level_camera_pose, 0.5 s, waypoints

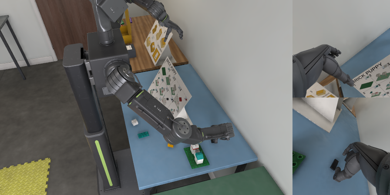R 322 998 765, -1 100 0, 1 0 100, 27, tips 13 12 91, 13 67 91, 5 36 63, -8 34 56, -18 33 50. L 124 589 1169, 0 100 0, -97 0 -23, 81, tips 13 10 103, 18 -89 104, 3 -90 105, -11 -90 102, -24 -88 86. Base. Camera 1020, -4 66 75, 100 6 0
R581750441499600500501500600027t500500500i500500500m500500500r500500500l500500500 L531647542500600500403500477081t500500500i500500500m500500500r500500500l500500500 B500500500

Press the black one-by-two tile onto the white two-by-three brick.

R580755440499600500502500600027t500499500m500500501
